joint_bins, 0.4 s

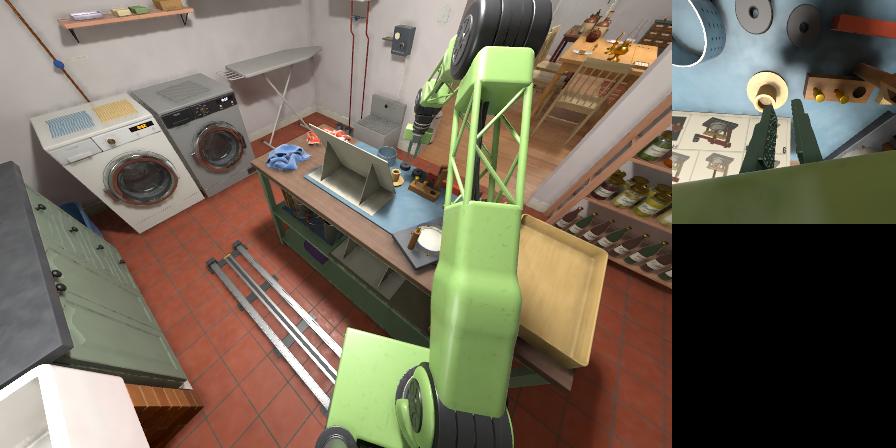R joints -5 48 82 2 52 14, 974 93 152, -4 2 -100, -17 -99 -1, 20. Torso joints 671. Base. Camera 14 213 766, 61 15 -78, 24 -97 0

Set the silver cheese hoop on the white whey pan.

122 156 69 124 156 115 49 128 128 128 128
